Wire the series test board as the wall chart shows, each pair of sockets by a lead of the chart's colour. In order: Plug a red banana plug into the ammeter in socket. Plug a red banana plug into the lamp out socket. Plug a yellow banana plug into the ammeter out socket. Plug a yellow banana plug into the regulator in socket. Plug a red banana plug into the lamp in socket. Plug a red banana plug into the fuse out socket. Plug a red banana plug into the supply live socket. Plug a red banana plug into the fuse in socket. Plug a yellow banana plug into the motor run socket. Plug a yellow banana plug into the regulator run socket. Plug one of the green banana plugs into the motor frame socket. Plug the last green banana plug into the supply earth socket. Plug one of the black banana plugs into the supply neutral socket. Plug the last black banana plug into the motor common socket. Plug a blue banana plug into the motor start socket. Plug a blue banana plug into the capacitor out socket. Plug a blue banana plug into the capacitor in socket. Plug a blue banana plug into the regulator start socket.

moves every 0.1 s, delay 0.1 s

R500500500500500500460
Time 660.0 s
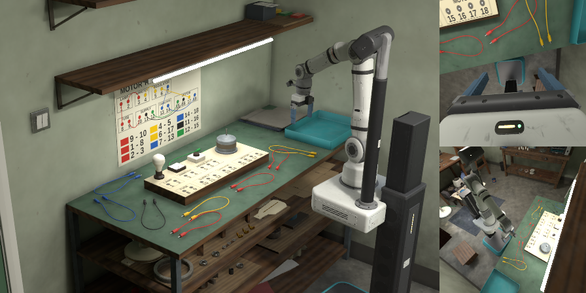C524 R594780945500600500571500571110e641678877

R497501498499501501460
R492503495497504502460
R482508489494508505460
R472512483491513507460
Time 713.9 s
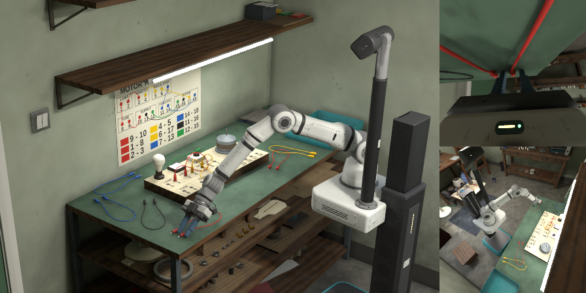C524 R464839790450565442576500435029e559737842

hold
hold
hold
hold
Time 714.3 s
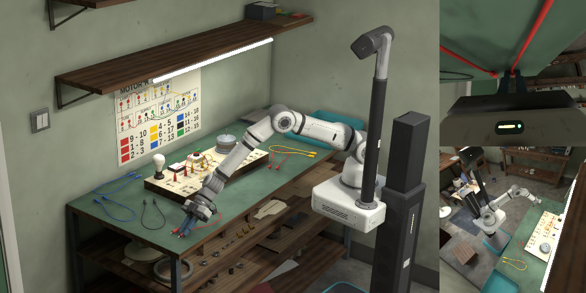C524 R464839790450565442576500435012e559737842

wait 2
R500495500
R500490500
R500481500
R500473502501499500500
R497464507504496503500
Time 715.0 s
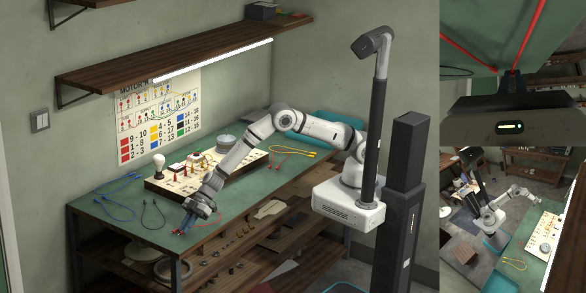C524 R464835790450565442576500435011e560735843

R494459515508492506500
R491457524514487510500
R487457532520483513500
R484462542526479516500
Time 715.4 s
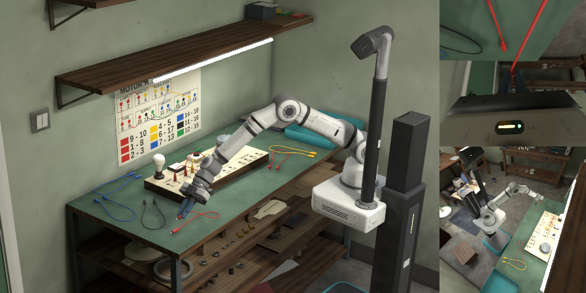C524 R463822795451566443580509441011e564726847

R483468550531476517500
R483476558535475515500
R484482561538476513500
R485491565539477511500
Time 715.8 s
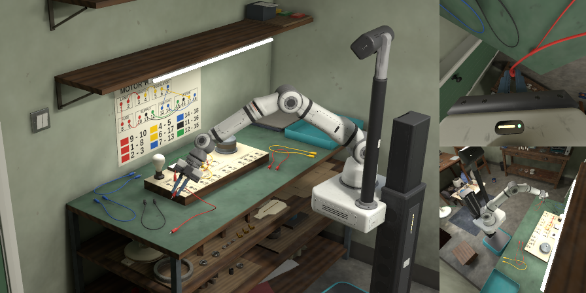C524 R455806816450576457586549485011e567720854

R486496568540478508500
R488498570541479506500
R490495570542480504500
R493492568542481502500
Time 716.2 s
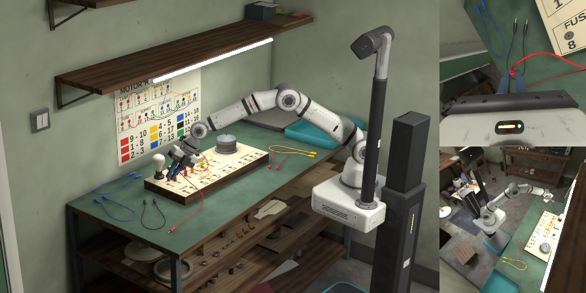C524 R449803843449585486574552542011e566721859

R494490566541482500500
R496495557536485499500
R498502546530489498500
R500513531522493499500
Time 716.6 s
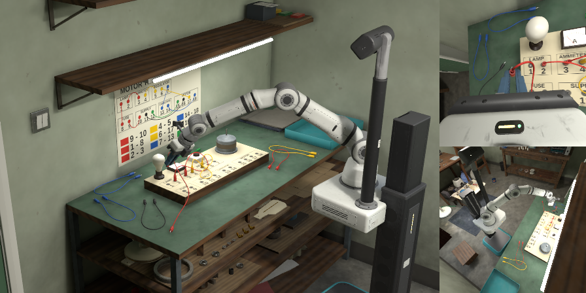C524 R445800870446582519557519580011e565721863

R500523520514495499500
R500533509
R500537503502499500500
R501534499
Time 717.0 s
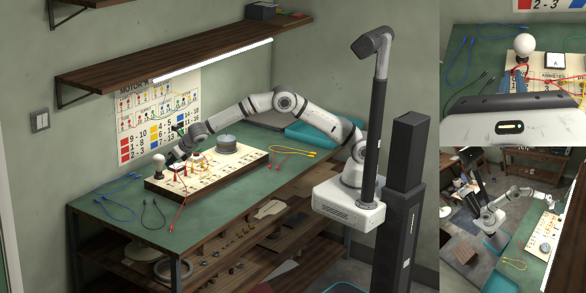C524 R445808880445577533551500586011e563725864

R501527499
R500518499
R500512500
hold
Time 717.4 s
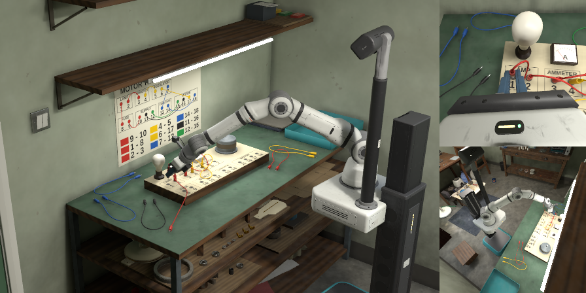C524 R445819880444576533550499586011e560730863

hold
hold
hold
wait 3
R500502499
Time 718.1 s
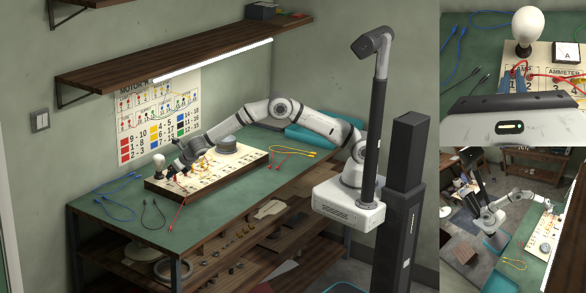C524 R445821880444576533550500586011e559731863

R500504499
R500505499
R500505500
R500505500
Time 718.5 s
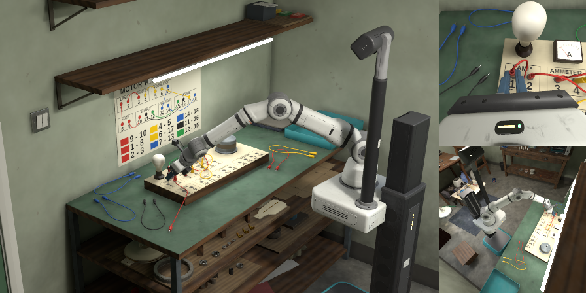C524 R445822879444576533550499586011e559732863

R500506500
R500506500
R501506500
hold
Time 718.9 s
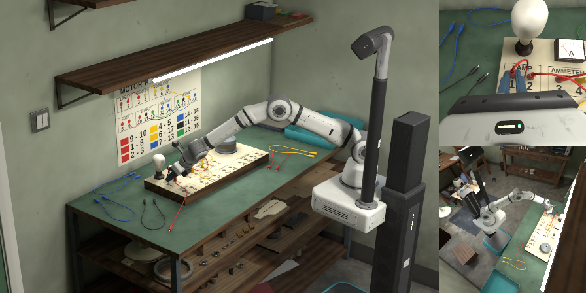C524 R445824879444576533550500586011e558733863

hold
hold
R501509499
R501514499
R500515499
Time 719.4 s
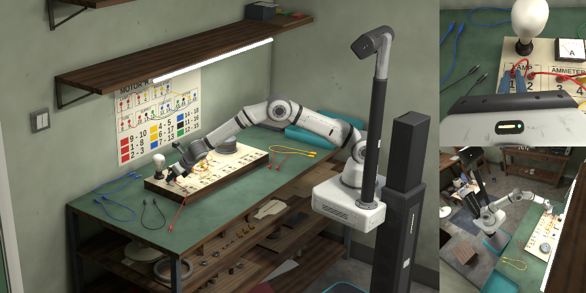C524 R445825879444576533550500586011e558733863

R501514499
hold
hold
R501506500
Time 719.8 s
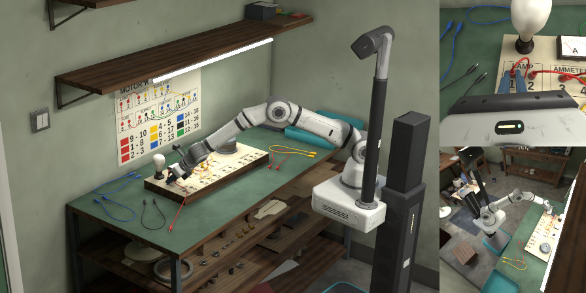C524 R445827879443575534551500586011e557735863

R501502500
R501500500
R501498500
hold
